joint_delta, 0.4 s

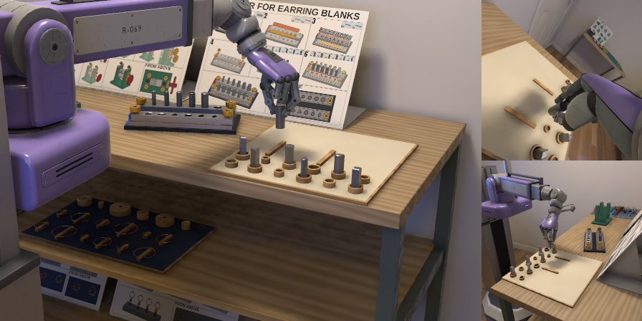R joints 12 87 49 -36 -80 81, 584 -217 121, 0 0 -100, 2 -100 0, 13, tips 15 34 122, 24 61 123, 6 63 123, -8 29 66, -17 31 59. Torso joints 702. Base. Camera -864 -854 626, 83 42 -37, 45 -89 1

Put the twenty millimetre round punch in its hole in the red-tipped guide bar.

R433500479559644281487t500508498i499497499m500495498r499500498l501500502 B500500500
